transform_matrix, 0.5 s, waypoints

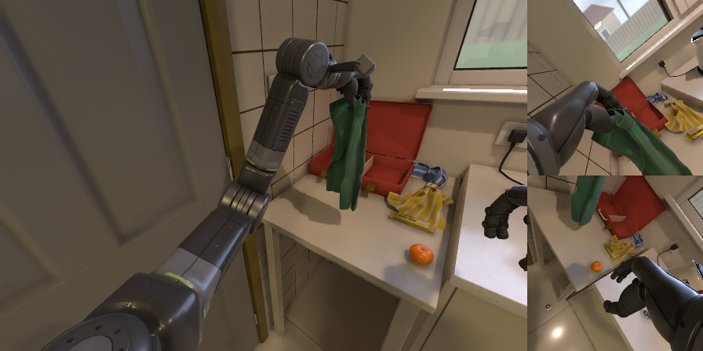R 540 -7 1052, 0 0 -100, 82 57 0, 46, tips 15 17 124, 24 77 125, 6 78 125, -10 40 66, -21 39 60. L 645 311 1216, 54 -3 -84, -84 5 -54, 0, tips 16 -41 123, 24 -57 125, 5 -55 125, -10 -43 56, -22 -42 51. Base. Head 47 25. Camera 111 69 1339, 57 66 -49, 73 -68 -8
right matrix: -0.574 0.819 -0.001 0.540 0.819 0.574 -0.001 -0.007 0.000 -0.001 -1.000 1.052; gripper: 0.046; thumb: 0.015 0.017 0.124; index: 0.024 0.077 0.125; middle: 0.006 0.078 0.125; ring: -0.010 0.040 0.066; little: -0.021 0.039 0.060
left matrix: -0.055 -0.841 0.538 0.645 -0.998 0.048 -0.027 0.311 -0.003 -0.539 -0.842 1.216; gripper: 0.000; thumb: 0.016 -0.041 0.123; index: 0.024 -0.057 0.125; middle: 0.005 -0.055 0.125; ring: -0.010 -0.043 0.056; little: -0.022 -0.042 0.051
base: 0.000 0.000 0.000
head: 0.818 0.434

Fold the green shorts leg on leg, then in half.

right matrix: -0.574 0.819 0.000 0.540 0.819 0.574 -0.001 -0.008 0.000 -0.001 -1.000 1.052; middle: 0.006 0.077 0.125
left matrix: -0.055 -0.842 0.537 0.645 -0.999 0.048 -0.026 0.309 -0.003 -0.538 -0.843 1.217; thumb: 0.017 -0.056 0.117; index: 0.022 -0.048 0.121; middle: 0.005 -0.048 0.121; little: -0.021 -0.042 0.051
base: -0.048 -0.071 0.184
head: 0.816 0.435
